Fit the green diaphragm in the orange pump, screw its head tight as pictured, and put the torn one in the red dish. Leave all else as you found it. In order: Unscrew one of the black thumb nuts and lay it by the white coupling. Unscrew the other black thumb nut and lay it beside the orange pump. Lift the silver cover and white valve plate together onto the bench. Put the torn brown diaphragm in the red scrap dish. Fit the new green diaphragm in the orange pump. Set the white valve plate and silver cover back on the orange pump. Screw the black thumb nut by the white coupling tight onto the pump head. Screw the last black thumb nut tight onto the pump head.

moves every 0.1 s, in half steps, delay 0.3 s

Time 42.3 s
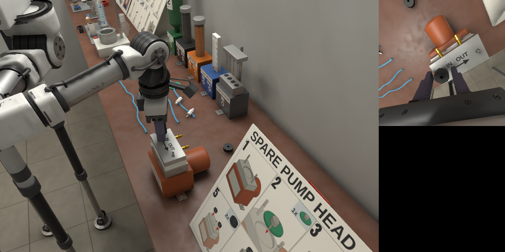C541 R475633395500600500490500401038e399585348

R500500500500618500500
R499498502500618500500
R500498500499620502500e497476501
R498500499499620502500
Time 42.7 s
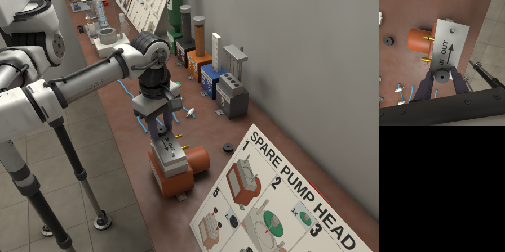C541 R475633395500600500419500442038e398580348

R500500500499620502500e496472503
R500500500499620502500
R500500500500620500500e496468507
R500500500500618500500
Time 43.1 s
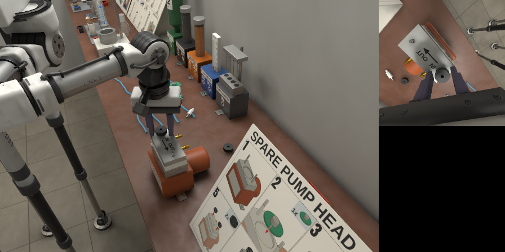C541 R475633395500600500404500527038e398575348

R500500500499618502500
R500500500499620502500e499470506
R500500500499620502500
R500500500500620500500e497466510
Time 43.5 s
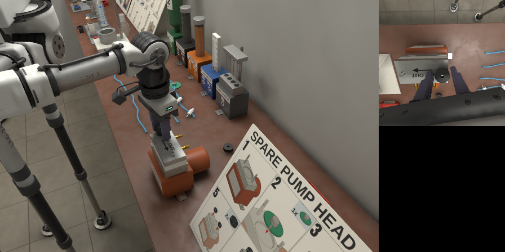C541 R475633395500600500461500592038e398569350

R500500500500620500500
R498500499499618502500e497480505
R500500500499618502500e500500500
R500500500499620502500
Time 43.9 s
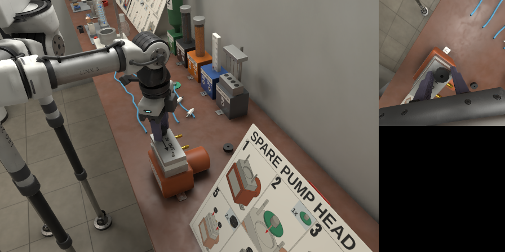C541 R475633395500600500548500588038e397562352

R500500500498618499500e497498501
R500498500498606499500e499508497
R500500500500592500484
R500500500500564500500
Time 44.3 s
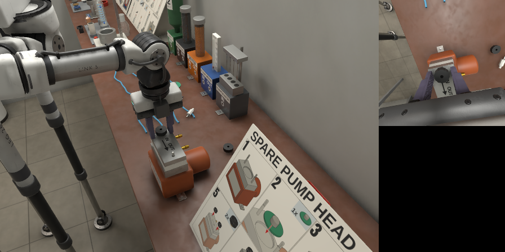C541 R475633395500600500598500517038e397561352

R500500500500530500500
R500500500500478500500
R502500501500430500500e501518494
R502500501500400500500
